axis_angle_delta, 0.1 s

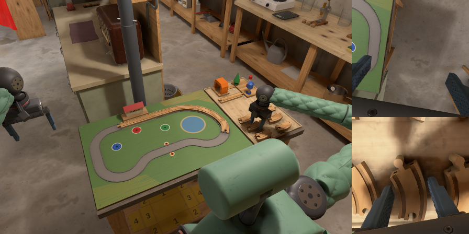R 559 -510 32, 0 0 -100, -98 -20 0, 50. L 618 483 363, 0 0 -100, -1 100 0, 110. Base. Camera -121 265 965, 67 -29 -68, -41 -91 -2

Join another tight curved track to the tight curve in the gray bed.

right position: 0.0 0.0 0.0; rotation: -0.14 -0.99 0.00 0.1; gripper: 2.5
left position: 0.0 0.0 0.0
base: 0.0 0.0 0.0
